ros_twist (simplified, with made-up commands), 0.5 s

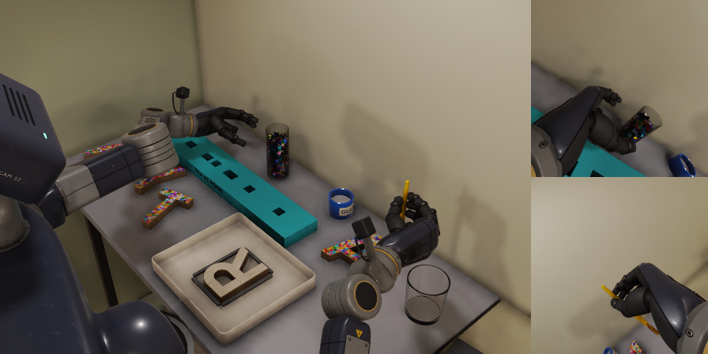R 619 -199 275, 70 71 -6, 71 -69 12, 4, tips 16 36 125, 21 55 126, 4 54 125, -12 51 122, -28 50 109. L 734 360 118, 49 -79 -38, -85 -53 0, 84, tips 15 2 124, 24 -96 126, 6 -96 125, -10 -40 66, -21 -39 59. Base. Camera -89 -632 926, 53 60 -59, 73 -68 -2

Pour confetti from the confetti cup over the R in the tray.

right_twist: {linear: {x: 0.061, y: -0.055, z: -0.009}, angular: {x: -0.02, y: 0.18, z: -0.68}}
right_gripper: {position: 0.000}
right_thumb: {thumb_x: 0.000, thumb_y: 0.000, thumb_z: 0.000}
right_index: {index_x: 0.000, index_y: 0.000, index_z: 0.000}
right_middle: {middle_x: 0.000, middle_y: 0.000, middle_z: 0.000}
right_ring: {ring_x: 0.000, ring_y: 0.000, ring_z: 0.000}
right_little: {little_x: 0.000, little_y: 0.000, little_z: 0.000}
left_twist: {linear: {x: 0.000, y: 0.000, z: 0.000}, angular: {x: 0.00, y: 0.00, z: 0.00}}
left_gripper: {position: 0.084}
left_thumb: {thumb_x: 0.000, thumb_y: 0.000, thumb_z: 0.000}
left_index: {index_x: 0.000, index_y: 0.000, index_z: 0.000}
left_middle: {middle_x: 0.000, middle_y: 0.000, middle_z: 0.000}
left_ring: {ring_x: 0.000, ring_y: 0.000, ring_z: 0.000}
left_little: {little_x: 0.000, little_y: 0.000, little_z: 0.000}
cmd_vel: {linear: {x: 0.000, y: 0.000}, angular: {z: 0.000}}
